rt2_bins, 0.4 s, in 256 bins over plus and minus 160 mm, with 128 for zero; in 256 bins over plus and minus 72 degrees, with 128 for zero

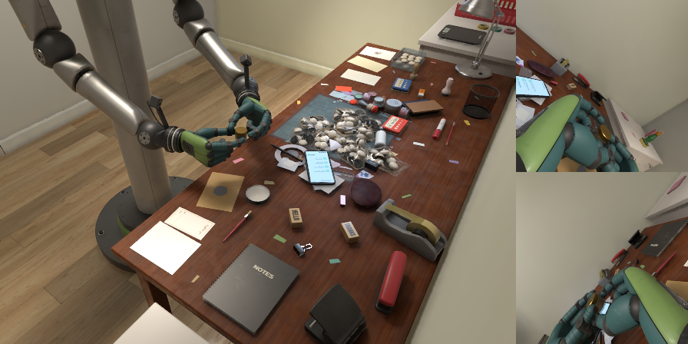R 560 59 123, 33 94 3, 94 -33 3, 12, tips 16 28 125, 15 66 125, 7 45 62, -10 43 56, -22 42 51. L 560 70 137, 39 -92 -2, -92 -39 1, 24, tips 16 -20 124, 15 -74 125, 7 -43 74, -10 -40 63, -22 -39 57. Camera 1168 -361 648, -59 47 -65, 62 79 0

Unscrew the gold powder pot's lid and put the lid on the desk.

0 128 128 128 128 128 128 255 128 128 128 128 128 128 128 128 128 128 128 128 128 128 128 128 128 133 136 130 126 189 128 128 128 128 128 128 128 128 128 128 128 130 128 128 129
